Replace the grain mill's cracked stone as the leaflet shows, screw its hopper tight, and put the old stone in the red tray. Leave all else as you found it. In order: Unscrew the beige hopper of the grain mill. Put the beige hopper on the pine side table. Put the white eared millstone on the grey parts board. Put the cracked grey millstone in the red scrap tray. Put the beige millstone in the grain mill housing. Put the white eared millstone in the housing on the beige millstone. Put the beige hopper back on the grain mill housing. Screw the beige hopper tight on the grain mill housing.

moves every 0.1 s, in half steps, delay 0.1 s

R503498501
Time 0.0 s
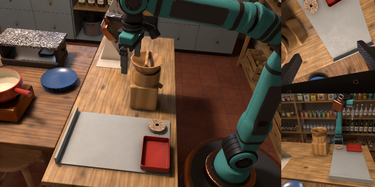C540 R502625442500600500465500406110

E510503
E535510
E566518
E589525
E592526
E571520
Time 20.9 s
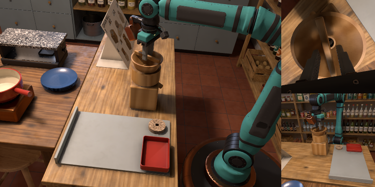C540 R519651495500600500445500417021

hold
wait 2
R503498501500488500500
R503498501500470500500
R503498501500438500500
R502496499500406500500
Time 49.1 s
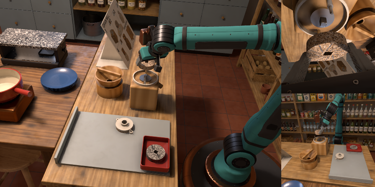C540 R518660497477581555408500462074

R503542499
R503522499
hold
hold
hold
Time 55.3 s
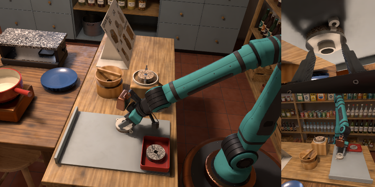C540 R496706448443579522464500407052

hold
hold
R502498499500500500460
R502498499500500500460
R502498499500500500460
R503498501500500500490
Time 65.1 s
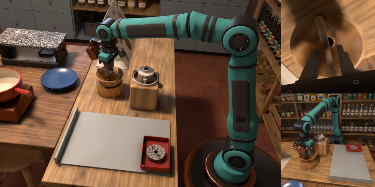C540 R475688513500600500462500408034

R502500499
hold
hold
R502498499500500500466
hold
hold
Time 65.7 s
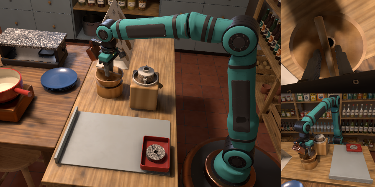C540 R475688513500600500462500408017

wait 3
R502486499
R502470499
R502434499
R502392499
R506356498500496500500
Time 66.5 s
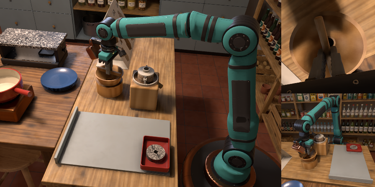C540 R475686513500600500462500408012

R507336497500490500500
R515330494500482500500
R522330491500474500500
R539336484500456500500
R560344476500432500500
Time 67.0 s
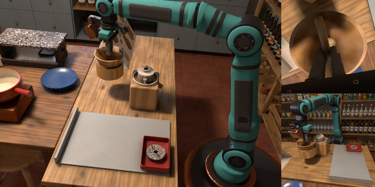C540 R476659513500600500467500406012

R582366468500404500500
R601396459500382500500
R612430454500368500500
R619460451500360500500
R620486453500356500500
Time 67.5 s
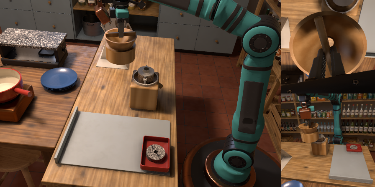C540 R492631506500600500531500405012

R620504452498356499500
R611522456498366499500
R599538460499384498500
R575548470500414500500
R544550481500448500500
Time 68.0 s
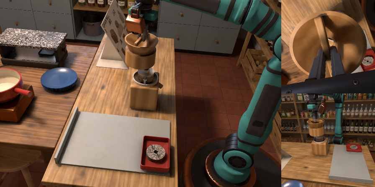C540 R514632498500600500595500469012

R521540492
hold
hold
hold
hold
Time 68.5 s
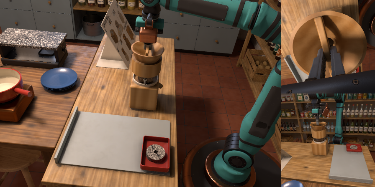C540 R519639495500600500600500491012

hold
R502508498
R502522498
R502540496
R502550498
R502548498
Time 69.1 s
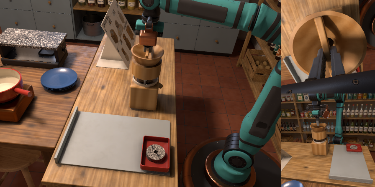C540 R519643495500600500600500491012

R502538500
R502526500
R502518500
hold
R502504498
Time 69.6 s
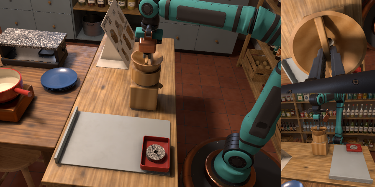C540 R519651495500600500600500491012

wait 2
R502500498500522500500
R502500498500548500500
R502500498500586500500
R502500498500616500500
R501500498500638500500
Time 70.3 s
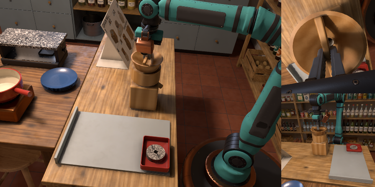C540 R519651495500600500596500471012

R502500499500648500500
R502500499500650500500
R501500498500650500500
R501500498500650500500
R503500499500650500500
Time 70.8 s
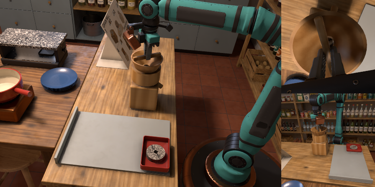C540 R519651495500600500530500405012

R502500498500650500500
R502500498500650500500
R501500497500650500500
R501500497500650500500
R502500499500650500500
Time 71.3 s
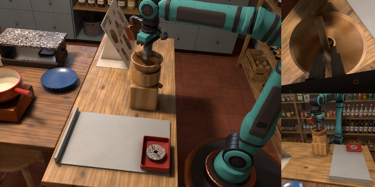C540 R519651495500600500442500418012

R501500498500650500500
R501500498500650500500
R502500499500650500500
R502500498500650500500
R502500498500650500500
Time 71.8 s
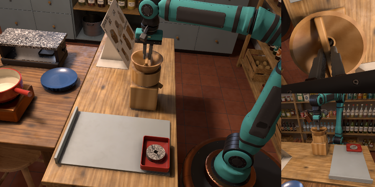C540 R519652495500600500402500518012

R501502497500650500500
R502502499500650500500
R501500499500648500500
R501500498500640500500
R501500498500616500500
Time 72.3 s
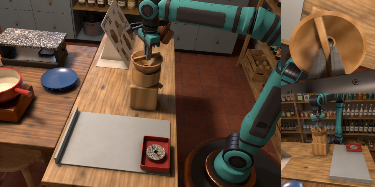C540 R519652495500600500464500593012

R502500498500586500500
R502500498500550500500
hold
hold
hold
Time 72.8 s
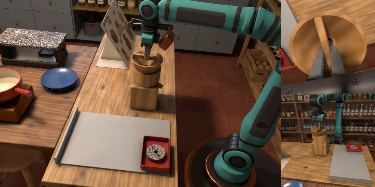C540 R519652495500600500520500598012

hold
R502496500500500500500
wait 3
R502498500500500500530
hold
hold
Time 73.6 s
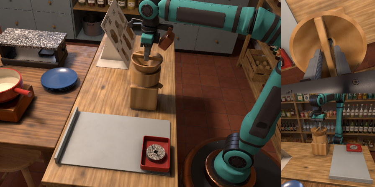C540 R519652495500600500521500598035

hold
hold
R502486498500492500500
R502472498500478500500
R502462498500444500500
R502464498500406500500
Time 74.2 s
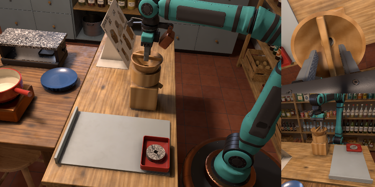C540 R519650495500600500516500599042

R502474498500374500500
R502484500500360500500
R502492500500354500500
R503496499500352500500
R501498498500352500500
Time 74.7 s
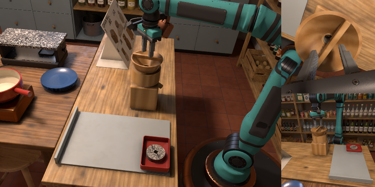C540 R519646495500600500444500583042

R501498499500352500500
R502498499500352500500
R502498499500352500500
R502498500500354502500
R502498500500354502500
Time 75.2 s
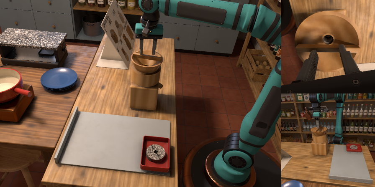C540 R519646495501600500401501487042

R502498499500354502500
R503498499500352500500
R503498500500352500500
R503498500500352500500
R502498499500352500500
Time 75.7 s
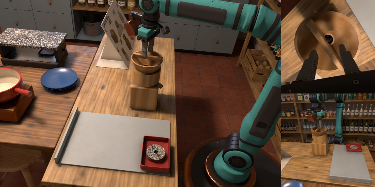C540 R519646495500600500458500409042

R502498499500352500500
R502498498500352500500
R502498500500352500500
R502498499498352499500
R503498499498354499500
